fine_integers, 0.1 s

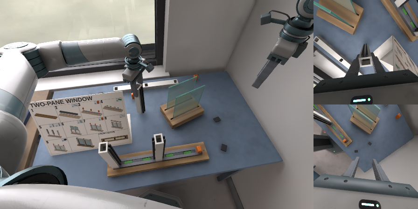R 610 -248 403, 0 0 -100, 91 -42 0, 52. L 608 237 203, 0 0 -100, -98 21 0, 40. Base. Head 14 54. Camera 129 18 806, 57 14 -81, 24 -97 0
61042,-24806,40277,-26434,-16941,11,5179,60831,23679,20297,-19726,24450,36,3981,0,0,0,2437,9417

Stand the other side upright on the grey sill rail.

61026,-24847,40283,-26422,-16931,-12,5179,58410,18535,23000,-16251,26892,40,2963,5,-22,1,2435,9417
